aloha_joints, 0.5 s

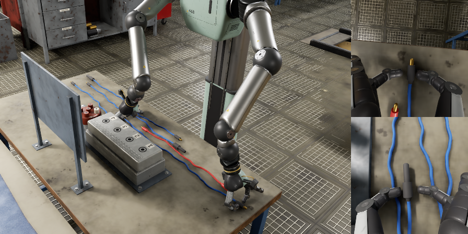R joints 75 -12 -139 57 -75 5 -16, 486 -129 866, -4 -53 -85, -100 -1 5, 31, tips 0 -25 128, 23 102 129, 0 23 130, -23 102 129. L joints 71 52 -120 58 -54 -8 -74, 473 617 862, -8 37 -93, 100 5 -7, 25, tips 0 22 128, 23 -101 130, 0 -21 130, -23 -101 130. Torso joints 921. Base. Camera 1306 1122 1838, -58 -61 -54, -75 66 5
[1.241, 0.902, -2.101, 1.008, -0.945, -0.144, -1.292, 0.20, 0.000, 0.022, 0.128, 0.023, -0.101, 0.130, 0.000, -0.021, 0.130, -0.023, -0.101, 0.130, 1.312, -0.213, -2.429, 0.990, -1.303, 0.089, -0.277, 0.25, 0.000, -0.025, 0.128, 0.023, 0.102, 0.129, 0.000, 0.023, 0.130, -0.023, 0.102, 0.129, 0.921, 0.000, 0.000, 0.000]

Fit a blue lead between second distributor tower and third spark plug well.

[1.234, 0.895, -2.103, 0.998, -0.945, -0.138, -1.294, 0.15, 0.000, 0.019, 0.129, 0.023, -0.102, 0.129, 0.000, -0.016, 0.130, -0.023, -0.102, 0.129, 1.309, -0.217, -2.433, 0.988, -1.303, 0.090, -0.283, 0.20, 0.000, -0.021, 0.128, 0.023, 0.102, 0.129, 0.000, 0.018, 0.130, -0.023, 0.102, 0.129, 0.920, 0.000, 0.000, 0.000]
